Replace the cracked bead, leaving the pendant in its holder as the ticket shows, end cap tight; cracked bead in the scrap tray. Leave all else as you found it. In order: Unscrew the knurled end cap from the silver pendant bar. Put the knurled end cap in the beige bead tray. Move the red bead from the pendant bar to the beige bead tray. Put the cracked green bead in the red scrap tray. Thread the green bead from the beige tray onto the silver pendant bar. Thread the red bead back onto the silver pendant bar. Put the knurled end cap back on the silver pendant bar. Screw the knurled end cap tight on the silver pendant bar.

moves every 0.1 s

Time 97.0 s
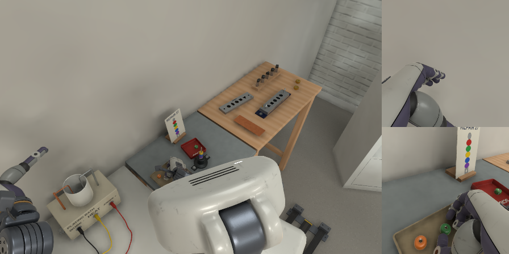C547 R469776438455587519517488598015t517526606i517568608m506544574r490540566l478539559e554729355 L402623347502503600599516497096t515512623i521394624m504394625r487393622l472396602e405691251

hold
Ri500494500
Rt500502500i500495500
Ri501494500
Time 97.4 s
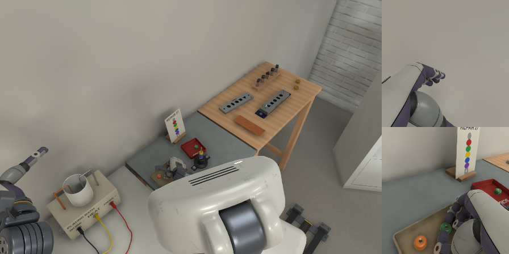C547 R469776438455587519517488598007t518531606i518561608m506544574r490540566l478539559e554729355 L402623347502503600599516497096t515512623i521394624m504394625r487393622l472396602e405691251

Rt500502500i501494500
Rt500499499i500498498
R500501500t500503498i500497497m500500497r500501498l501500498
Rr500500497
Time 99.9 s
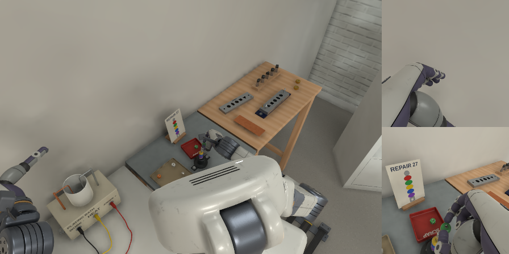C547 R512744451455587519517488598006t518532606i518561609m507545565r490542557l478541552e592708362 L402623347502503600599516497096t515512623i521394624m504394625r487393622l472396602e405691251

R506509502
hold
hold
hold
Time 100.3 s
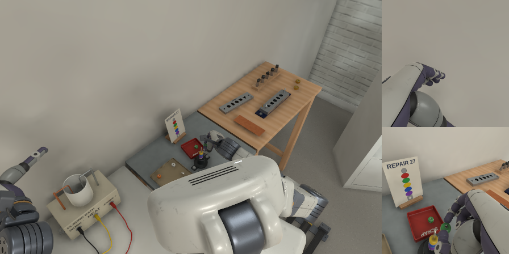C547 R513746451455587519517488598006t518532606i518561609m507545565r490542557l478541552e592708361 L401623347502503600599516497096t515512623i521394624m504394625r487393622l472396602e405691251

R494501500
R489501501
R488501501
R491501501
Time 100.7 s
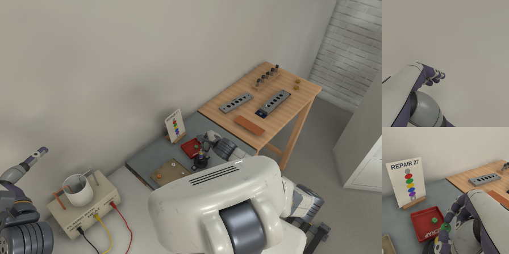C547 R510746451455587519517488598006t518532606i518561609m507545565r490542557l478541552e590710362 L402623347502503600599516497096t515512623i521394624m504394625r487393622l472396602e405691251

R495503500
R498503500
R500504500
R501504500
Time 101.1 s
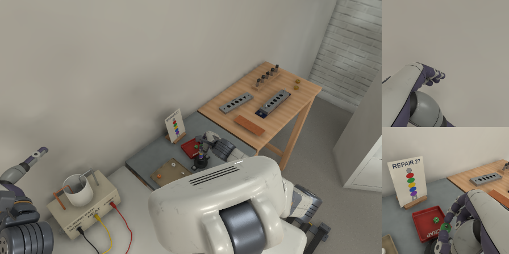C547 R509747452455587519517488598006t518532606i518561609m507545565r490542557l478541552e588711362 L402623347502503600599516497096t515512623i521394624m504394625r487393622l472396602e405691251

R500505500
R500504500
hold
hold
hold
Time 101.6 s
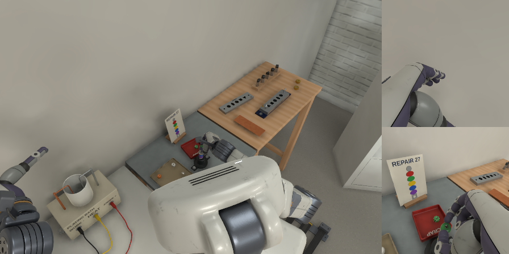C547 R509749452455587519517488598006t518532606i518561609m507545565r490542557l478541552e588711362 L402623347502503600599516497096t515512623i521394624m504394625r487393622l472396602e405691251

R500509500
R500517500
R500519499
R500514500
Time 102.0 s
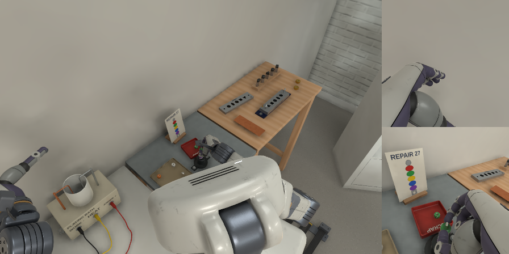C547 R509754451455587519517488598006t518532606i518561609m507545565r490542557l478541552e587713360 L402623347502503600599516497096t515512623i521394624m504394625r487393622l472396602e405691251

R500509500
hold
hold
R500500500t500501499i501495497r500501500
R500499500t500501500i500498499r500501500
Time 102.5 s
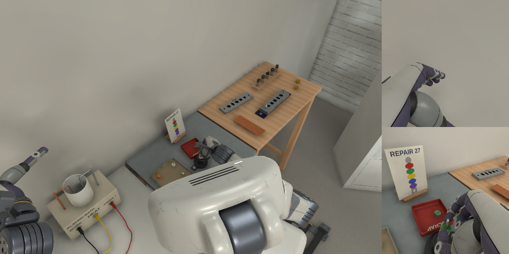C547 R509756451455587519517488598006t518532606i518561609m507545565r490542557l478541552e586714360 L402623347502503600599516497096t515512623i521394624m504394625r487393622l472396602e405691251

Rt500499500i500501500r500499500
Rt500496501i500504500r500499500
Rt500494501i500506500
Rt499495500i499507500m500499504r500500503l500499502
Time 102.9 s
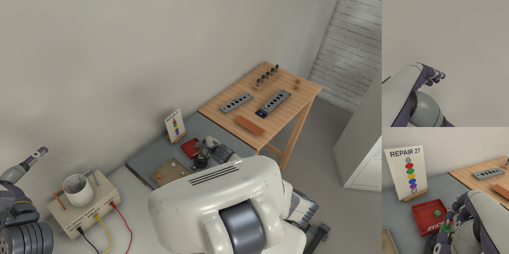C547 R509755451455587519517488598012t518528607i518564609m507545565r490541557l478541552e586713360 L402623347502503600599516497096t515512623i521394624m504394625r487393622l472396602e405691251

Rt499498499i499504499m500499507r500500504l501497503
Rm500499507r500499503l500499503
R502496499m500500505r500500502l500500502
R506488497r500500502l500500502e510491501
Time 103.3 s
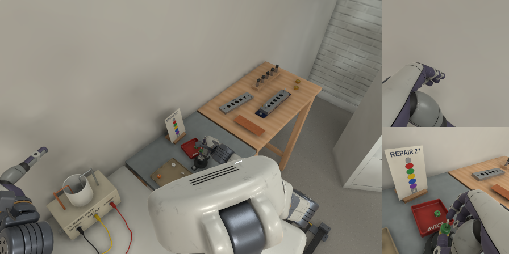C547 R509755451455587519517488598015t517526606i517568608m507543572r490541561l478540555e586713360 L402623347502503600599516497096t515512623i521394624m504394625r487393622l472396602e405691251

R507479493500499501500r500500502e516487501
R505473486499498502500m500500501r500500502l500500502
R498478475498497502500r500500502
R489491463497496503500r500500502l501500502
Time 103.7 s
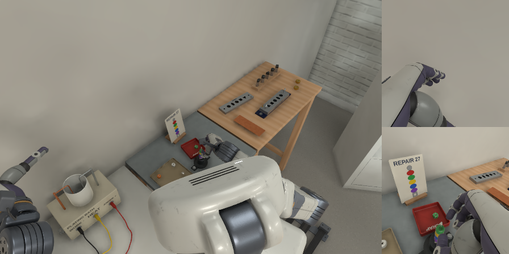C547 R511746446453587517516489598015t517526606i517568608m507544574r490541564l478540558e593709359 L402623347502503600599516497096t515512623i521394624m504394625r487393622l472396602e405691251

R481507457496496503500
R476519456496496504500r500499501e495512475
R474526460496496504500e490514476
R474532464497496504500r500500501e487515477
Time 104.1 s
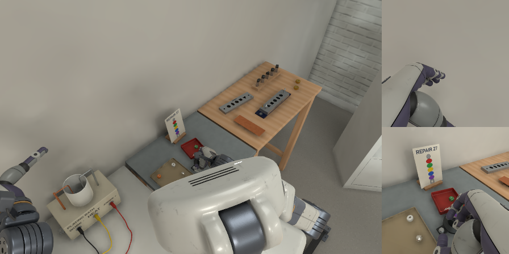C547 R502751429448585510511495599015t517526606i517568608m507544574r490540566l479539559e591713349 L401623347502503600599516497096t515512623i521394624m504394625r487393622l472396602e405691251

R474534469497496503500
R476534476497496503500
R479529483497497502500
R485523491498498502500
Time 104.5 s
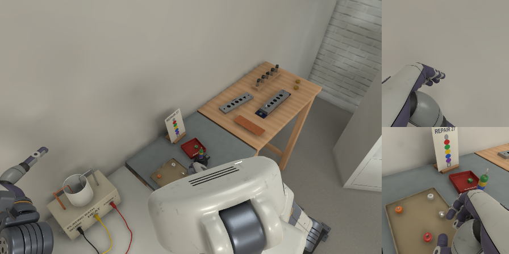C547 R493764419445583504506499600015t517526606i517568608m507544574r490540566l479539559e585719342 L402623347502503600599516497096t515512623i521394624m504394625r487393622l472396602e405691251

R490514497
R496507499
hold
hold
hold
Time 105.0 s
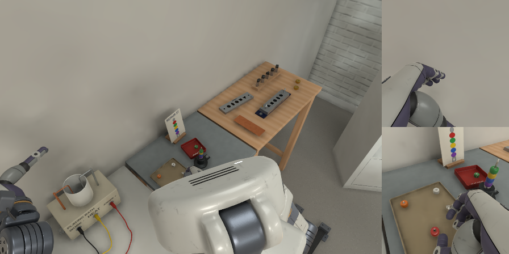C547 R490768418444583503505500600015t517526606i517568608m507544574r490540566l479539559e582720342 L402623347502503600599516497096t515512623i521394624m504394625r487393622l472396602e405691251

hold
R496506501
R492513502
R489517502499499500500
R489517502
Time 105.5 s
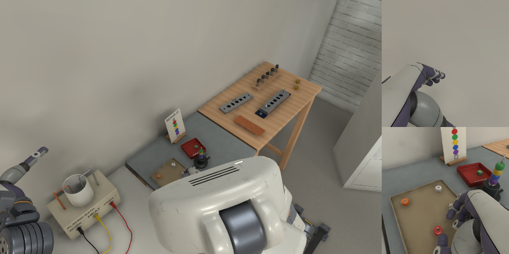C547 R488771418444583503505500600015t517526606i517568608m507544574r490540566l479539559e579722342 L402623347502503600599516497096t515512623i521394624m504394625r487393622l472396602e405691251

R490514501
R492511500
R496506500
R499503500
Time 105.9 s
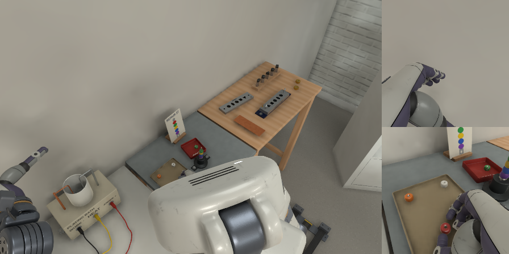C547 R484776418444583502504501600015t517526606i517568608m507544574r490540566l479539559e575724342 L402623347502503600599516497096t515512623i521394624m504394625r487393622l472396602e405691251

hold
hold
Rt501505500i501495500
hold
Rt500504500i500495500
